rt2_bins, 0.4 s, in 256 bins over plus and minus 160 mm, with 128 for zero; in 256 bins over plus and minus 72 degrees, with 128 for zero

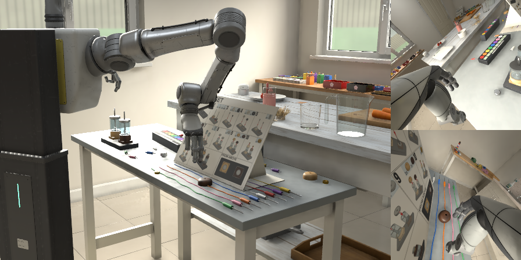R 182 -476 86, 0 1 -100, -86 -51 0, 61, tips 12 12 134, 26 89 135, 7 89 135, -11 43 71. L 701 232 222, -3 -1 -100, -53 84 0, 61, tips 12 -12 134, 25 -89 135, 7 -89 135, -11 -44 71. Base. Camera -1281 -1116 529, 89 39 -22, 40 -92 0

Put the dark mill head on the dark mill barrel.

0 95 101 109 128 128 138 105 128 128 128 128 128 128 128 128 128 128 128 128 128 128 128 128 128 128 106 128 128 128 128 128 128 128 128 128 128 128 128 128 128 128
